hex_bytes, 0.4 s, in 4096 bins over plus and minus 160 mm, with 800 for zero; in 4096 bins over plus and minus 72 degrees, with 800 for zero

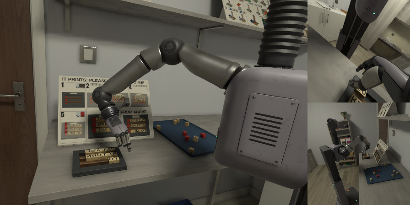R -64 310 598, 30 95 13, 47 -2 -88, 17, tips 12 19 105, 13 59 105, 5 37 58, -8 35 51. Base. Camera 379, 2 23 97, 99 -10 0

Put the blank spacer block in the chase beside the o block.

DC08B294B86B7916BACDF8018118078008008008007FE81F8007FA815800800800
